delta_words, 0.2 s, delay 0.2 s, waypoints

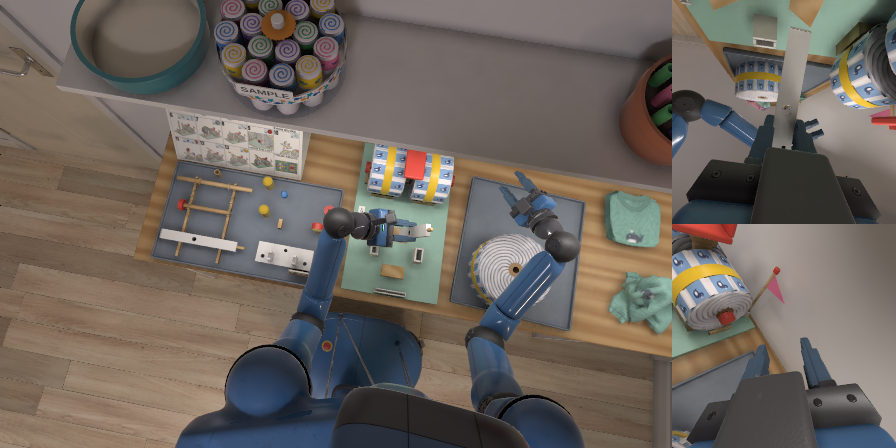R 482 1083 359, -27 43 86, 49 -70 51, 46. L 198 1093 226, 86 51 1, 8 -14 99, 29. Base. Camera 1312, 0 98 22, 100 0 0

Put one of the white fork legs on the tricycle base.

R right 0 L right 42 down 11 near 33 tipnear 9 cw 5 tipright 6 close 29 B500500500
